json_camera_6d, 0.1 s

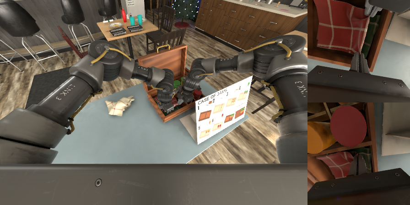R 183 0 722, -10 56 83, 49 75 -44, 2. L 80 45 689, 11 46 88, 48 75 -45, 4. Base. Head 0 54. Camera 660, 0 -58 -81
{"right": {"position": [0.183, 0.000, 0.722], "rotation": [0.866, -0.358, 0.349, 0.489, 0.751, -0.444], "gripper": 0.002}, "left": {"position": [0.080, 0.045, 0.689], "rotation": [0.868, -0.478, 0.135, 0.484, 0.751, -0.449], "gripper": 0.004}, "base": [0.000, 0.000, 0.000], "head": [-0.001, 0.950]}

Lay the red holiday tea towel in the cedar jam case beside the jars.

{"right": {"position": [0.186, 0.011, 0.729], "rotation": [0.871, -0.351, 0.343, 0.482, 0.741, -0.468], "gripper": 0.004}, "left": {"position": [0.082, 0.056, 0.697], "rotation": [0.869, -0.477, 0.131, 0.478, 0.741, -0.472], "gripper": 0.000}, "base": [0.000, 0.000, 0.000], "head": [-0.001, 0.950]}
